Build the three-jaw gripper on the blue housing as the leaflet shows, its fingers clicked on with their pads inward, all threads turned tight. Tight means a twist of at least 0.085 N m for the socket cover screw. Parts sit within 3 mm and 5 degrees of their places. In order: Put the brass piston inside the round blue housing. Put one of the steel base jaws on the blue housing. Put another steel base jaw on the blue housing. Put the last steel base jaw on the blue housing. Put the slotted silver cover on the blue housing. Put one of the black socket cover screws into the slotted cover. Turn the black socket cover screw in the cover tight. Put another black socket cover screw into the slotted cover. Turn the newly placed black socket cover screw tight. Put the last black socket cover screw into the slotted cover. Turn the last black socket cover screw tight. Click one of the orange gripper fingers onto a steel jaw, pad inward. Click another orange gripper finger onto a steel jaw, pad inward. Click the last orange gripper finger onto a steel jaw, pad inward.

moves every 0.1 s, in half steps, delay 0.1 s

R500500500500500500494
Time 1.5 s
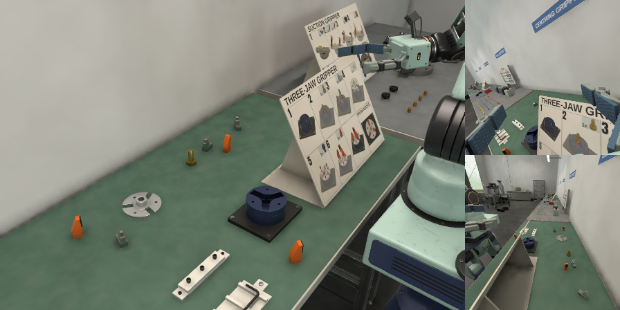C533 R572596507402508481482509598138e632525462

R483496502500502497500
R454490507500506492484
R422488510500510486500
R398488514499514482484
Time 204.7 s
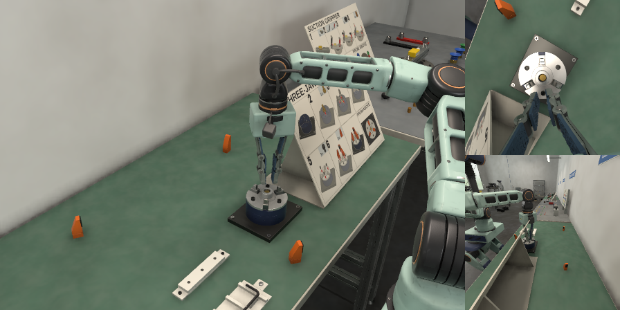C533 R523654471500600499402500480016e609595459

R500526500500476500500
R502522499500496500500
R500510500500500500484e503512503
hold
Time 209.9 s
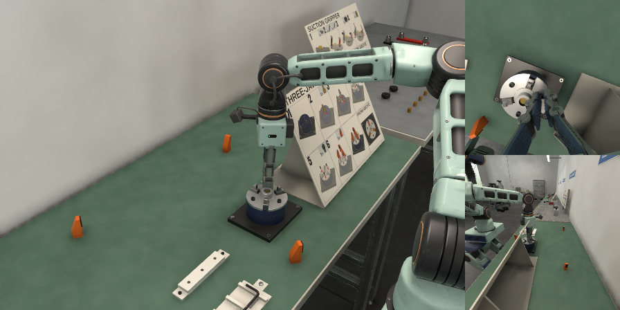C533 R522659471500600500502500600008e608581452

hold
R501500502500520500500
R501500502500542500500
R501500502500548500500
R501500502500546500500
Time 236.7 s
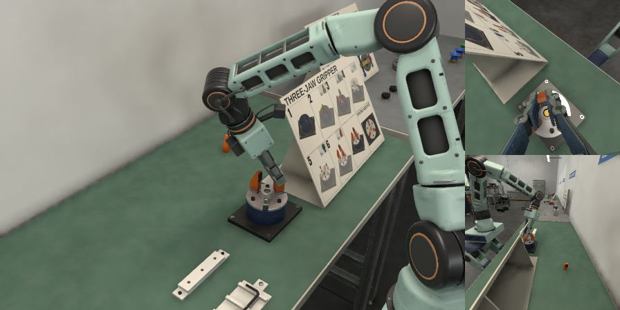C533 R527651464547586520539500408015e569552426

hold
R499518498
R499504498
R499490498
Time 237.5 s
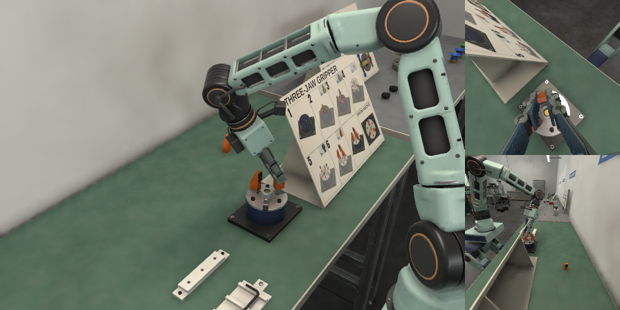C533 R526648463546587519539500408015e570550424

hold
hold
hold
R501500502
hold
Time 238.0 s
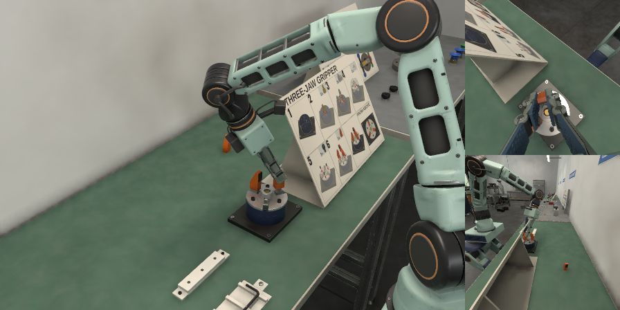C533 R526648464546587519539500408015e570550424

R503504500
R503510500
R501512502
R500512500
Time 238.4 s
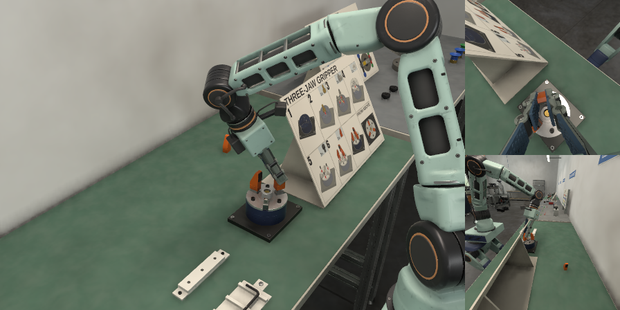C533 R527649464546587519539500408015e570551425

R500510500
R499510498
R500512500
R500516500
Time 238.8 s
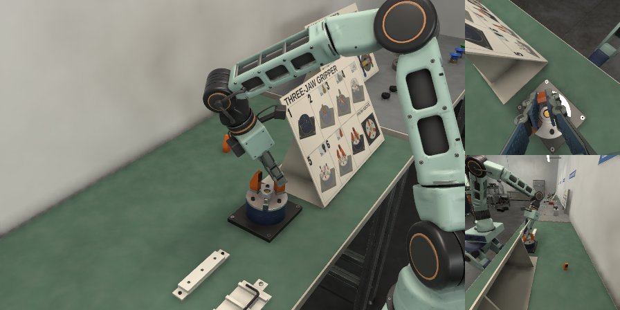C533 R527650464546586520539500408015e569551425

R498500501500500500500
R500498500498500501500
hold
hold
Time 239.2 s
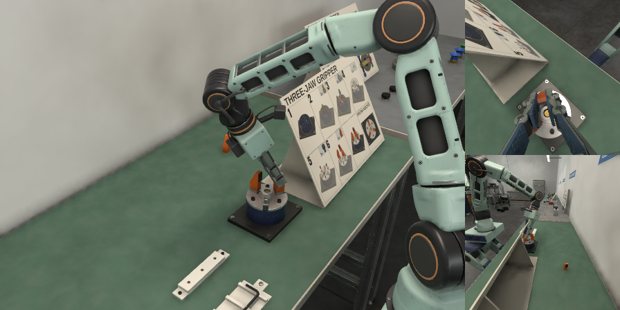C533 R527651464546587519539500408015e569551425

hold
hold
R500502500
hold
R500504500
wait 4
R500502500
R500498500
R500494500
R500492500
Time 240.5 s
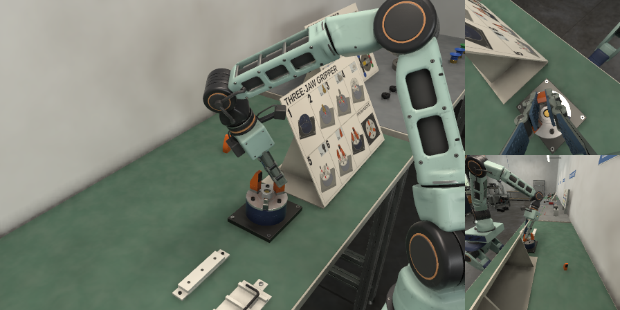C533 R527651464546587519539500408015e569551425

hold
hold
R500500500500500500500
hold
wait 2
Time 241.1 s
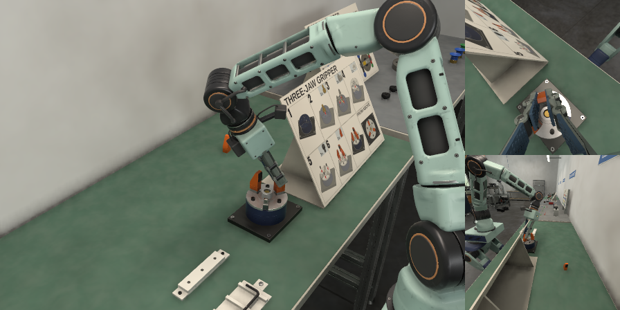C533 R527651464546587519539500408015e569551425

R502500499500500500513
hold
hold
hold
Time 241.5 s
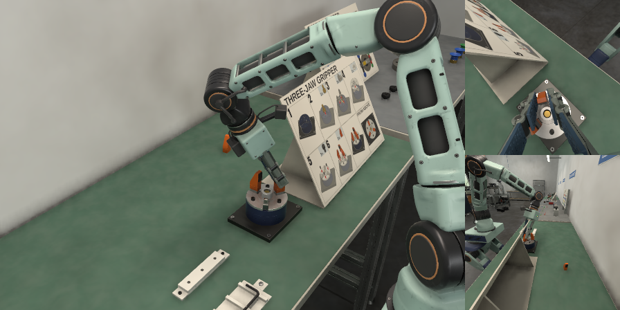C533 R527651464546587519539500408027e569551425

hold
hold
R498458501
R494420508500498500503
R473430533500488500500
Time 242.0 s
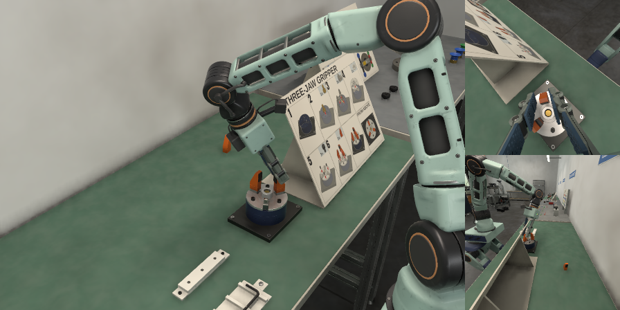C533 R527644464546587519539500408028e570550423

R449464570500478497504
R435490596502472496500e460548555
R431502601503470497503e457556558
R431510604502470499500
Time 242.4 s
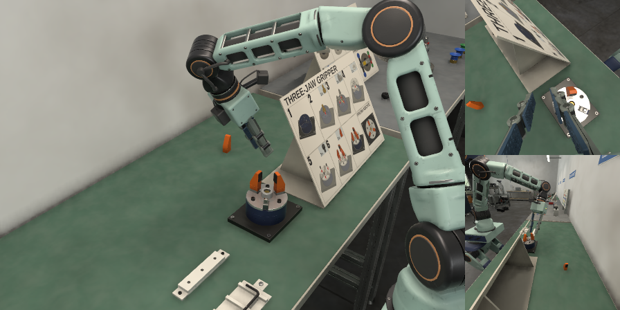C533 R514637483542586528556499417036e563557431

R431516607503470497503
R434524607504468499500
R439530607506468500500
R449540610506468500503
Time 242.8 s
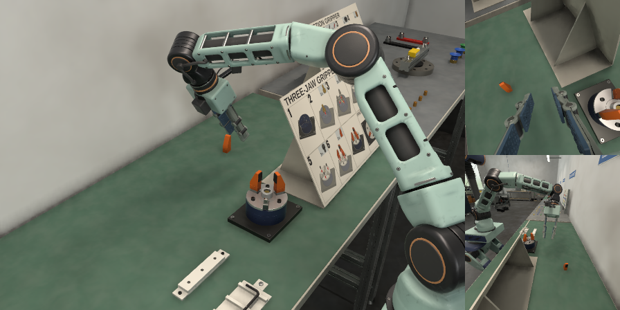C533 R500641506536585537573499431039e552571440

R458552607504468499505
R471558596504470499500
R482562581506474500500
R493552556504484502500
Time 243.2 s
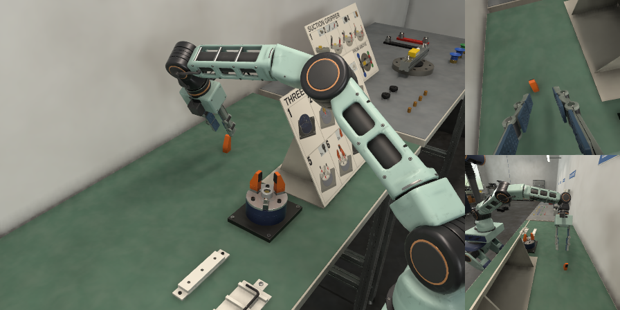C533 R493652525530585544584499446044e546583445

R497540534
R497522515
R500508506
hold
